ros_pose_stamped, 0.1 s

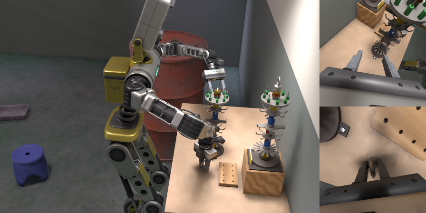R 361 -161 17, 0 0 -100, 69 -73 0, 26. L 405 158 248, 29 -67 -68, -92 -39 0, 56. Base. Camera 339 -1601 1205, -11 85 -52, 99 14 1
right_pose: {position: {x: 0.3609, y: -0.1611, z: 0.0171}, orientation: {x: 0.929, y: 0.371, z: 0.000, w: 0.001}}
right_gripper: {position: 0.0260}
left_pose: {position: {x: 0.4054, y: 0.1582, z: 0.2476}, orientation: {x: 0.765, y: -0.507, z: 0.332, w: 0.219}}
left_gripper: {position: 0.0564}
base: {forward: 0.0000, left: 0.0000, turn_left: 0.000}

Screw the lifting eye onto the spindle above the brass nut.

right_pose: {position: {x: 0.3609, y: -0.1611, z: 0.0261}, orientation: {x: 0.929, y: 0.370, z: 0.000, w: 0.001}}
right_gripper: {position: 0.0001}
left_pose: {position: {x: 0.4054, y: 0.1584, z: 0.2478}, orientation: {x: 0.765, y: -0.507, z: 0.332, w: 0.219}}
base: {forward: 0.0001, left: 0.0001, turn_left: 0.000}
